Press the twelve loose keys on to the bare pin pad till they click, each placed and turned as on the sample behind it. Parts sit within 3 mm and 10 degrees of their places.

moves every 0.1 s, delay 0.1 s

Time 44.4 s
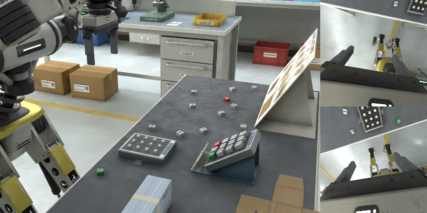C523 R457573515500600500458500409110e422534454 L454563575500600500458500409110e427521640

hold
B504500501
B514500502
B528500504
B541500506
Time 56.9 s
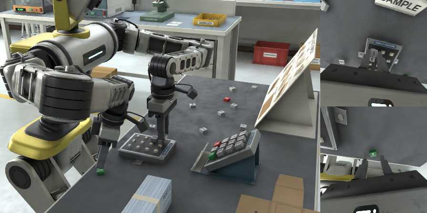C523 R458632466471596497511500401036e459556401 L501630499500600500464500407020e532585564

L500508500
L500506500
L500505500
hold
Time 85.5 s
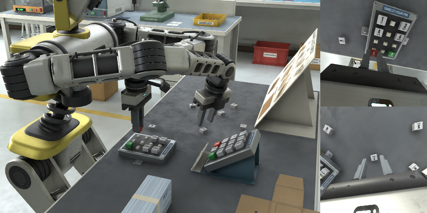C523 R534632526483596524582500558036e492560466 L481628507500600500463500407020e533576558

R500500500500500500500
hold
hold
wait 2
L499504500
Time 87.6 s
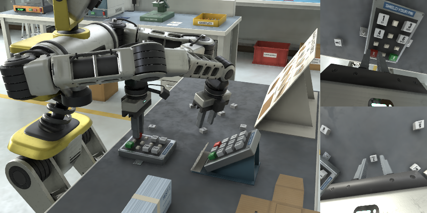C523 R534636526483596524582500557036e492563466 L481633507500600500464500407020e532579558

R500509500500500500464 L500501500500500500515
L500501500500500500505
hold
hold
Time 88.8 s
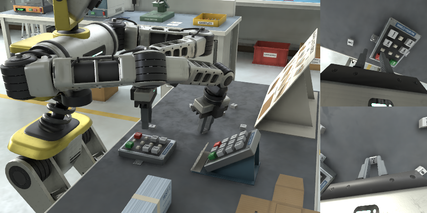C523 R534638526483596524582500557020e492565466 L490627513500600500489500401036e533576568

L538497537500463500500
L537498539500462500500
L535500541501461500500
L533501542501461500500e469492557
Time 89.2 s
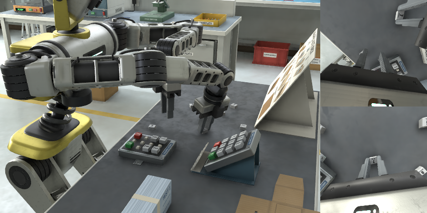C523 R534638526483596524582500557020e492565466 L506626530500600499544500410036e526574597

R499499500 L531501544500461500500
R496490498500499500500 L529502546500462499500
R490480495500496500500 L527503547501462499500
R477475489500492500500 L524504548501462500500
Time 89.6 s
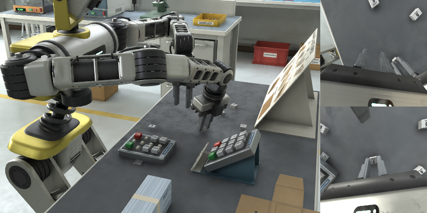C523 R533635525483596524581500559020e492564465 L519626550500600499587500450036e510572620

R464476484500487501500 L521506548500463500500
R453481479500483501500 L517508544500467500500
R447487476500480501500 L513509537501473500500
R445493474500480501500 L508510525501481500500
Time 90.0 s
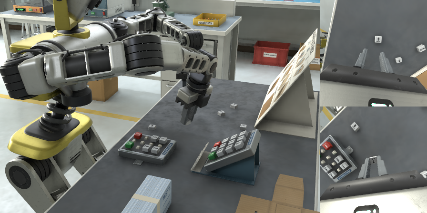C523 R516626518479596520567499574020e490552452 L527629570500600499600500501036e492569632

R445497475500480501500 L505509515500489499500
R450501478500482501500 L502506507
R459505482500485501500 L501502502501499500500
R472508487499489501500
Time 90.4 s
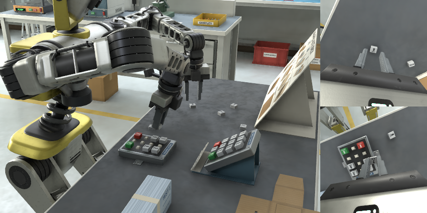C523 R494626507474596513544499590020e485546438 L528632576500600500599500515036e487568635

R483508492499493500500 L500500500500500500500
R492505497 L500500500
R498502499
hold
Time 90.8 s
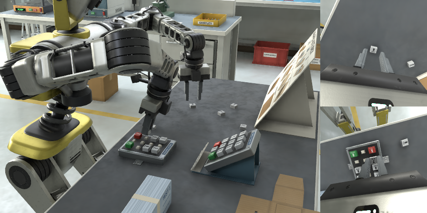C523 R488628504473596510536500593020e484545435 L528632576500600500599500515036e487568634

hold
R500504501
R499508501
R499509501
R499508500
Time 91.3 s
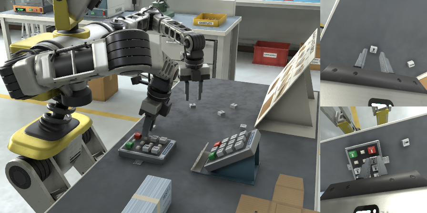C523 R488630504473596510536500593020e484546436 L528632576500600500599500515036e487568634

R500507500
R500507500
hold
hold
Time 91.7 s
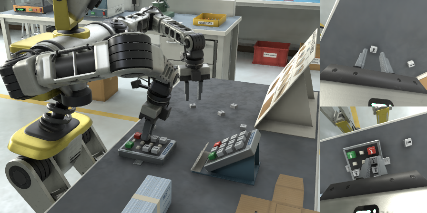C523 R487633504473596510536500593020e485548436 L528632576500600500599500515036e487568634

R500501500
R500499500
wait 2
R500500500 L500510500
R500501500 L500519500500501500500
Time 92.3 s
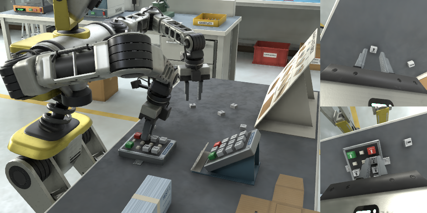C523 R487633504473596511536500593020e485548436 L529633576500600500599500515036e487568634

L500516500
R500501500500500500515 L500508500500500500464
R500501500500500500505 L500503500
hold
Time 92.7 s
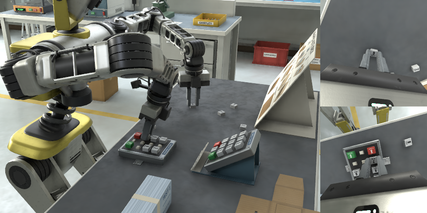C523 R487633504473596511536500593020e485548436 L528638576500600500599500515020e488569634

hold
hold
hold
R500499500 L500500500
R500493500 L500496500
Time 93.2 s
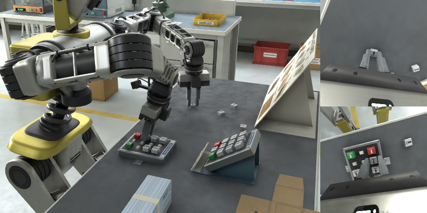C523 R487633504473596511536500593025e485548436 L528638576500600500599500515020e488569634

R500486499500500500535 L500492499500501500500
R500479497 L499489493500504500500
R500474492 L496489485500509500500
R501469480499500498500 L492487472500517500500
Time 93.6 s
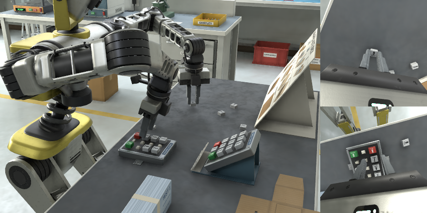C523 R487627504473596511536500593058e483545435 L528636575500600500599500512020e489569634

R501466467498500496500 L489484461500524500500
R501469454498500495500 L486485453500530500500e539505475
R501474446498500495500 L483488449500533500500e543505468
R501481441497500495500 L480491448500534500500e544504462
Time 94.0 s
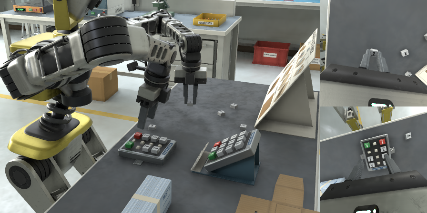C523 R488613490478597509537500593060e473537423 L524629559500600500598500478020e501571627

R501486439497500494500 L478494448500534501500e543504456
R501490438497500494500 L477495449500534501500e540504450
R501493437497499494500 L474496450499534500500e535502446
R502497436496500494500 L472497452499534500500
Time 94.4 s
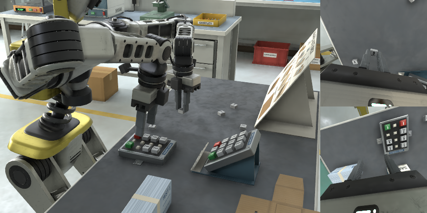C523 R489606464487599506537499593060e453536405 L515626536500600501574501432020e520573608

R502499438496500494500 L471497452500534500500
R501502444497500495500e463513483 L469499453500534500500
R501505453497500496500 L467501455500534500500
R501507467498500497500 L465502456499535501500
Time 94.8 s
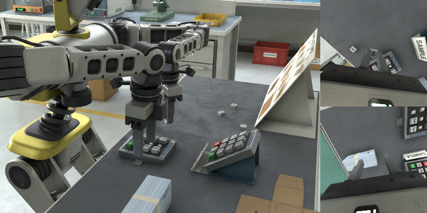C523 R490606438496600502537499593060e435542394 L503625515500600501530501405020e532573580

R501508480499500498500 L464502458499534501500
R501505491 L467503464499529500500
L472505471499524500500
L480506480500517501500
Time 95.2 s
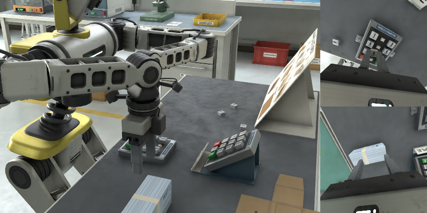C523 R490608428499600501536499593060e429546392 L488626497500600500481500402020e532575554

R500500500 L487506487500511500500
L494504494
L498501498
L500500500
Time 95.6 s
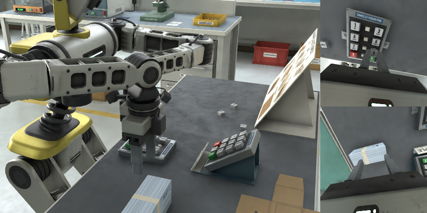C523 R490608428499600500536500593060e429546392 L482629490500600500463500407020e530576544

hold
hold
L501504501
L501508501500500501500
L501509500
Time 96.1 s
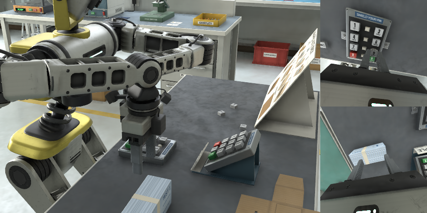C523 R490608428499600500537500593060e429546392 L482630490500600500464500407020e530577545

L500508499
L500508500
L500507500
hold
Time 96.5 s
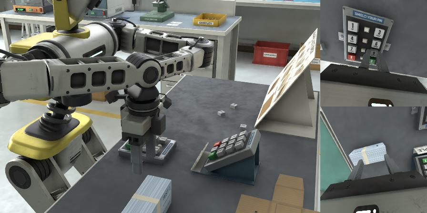C523 R490608428500600500537500593060e429546392 L482632490500600500464500407020e530578545

hold
L500502500500500500500
L500500500
L500499500
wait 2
L500500500
L500501500500500500515
L500502500500500500505
hold
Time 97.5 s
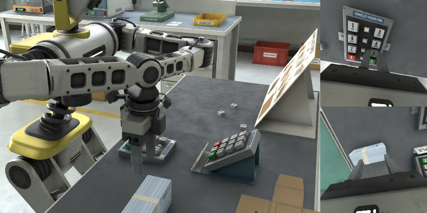C523 R490608428500600500537500593060e429546392 L482632490500600500464500407020e530578545

hold
hold
hold
hold
hold
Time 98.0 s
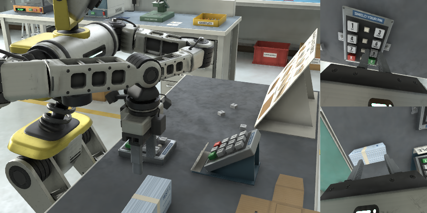C523 R491608428499600500537500593060e429546392 L482633490500600500464500407025e530578545

L500498500
L500492500
R500500501500499500476 L501487501500499500511
R500501509500492500500 L507488507500494500500
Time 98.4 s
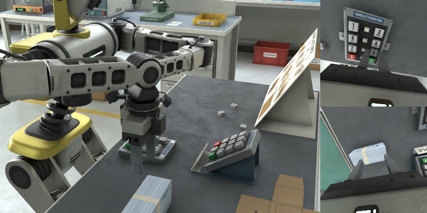C523 R491608428499600500536500593057e429546392 L482631490500600500464500407025e530578545

R501503519499483500500 L515491514500487500500
R501505529499474500500 L524493523500478500500
R501506537500467500500e524492508 L530495529500472500500
R501506542501462500500e529491511 L535496533500468500500
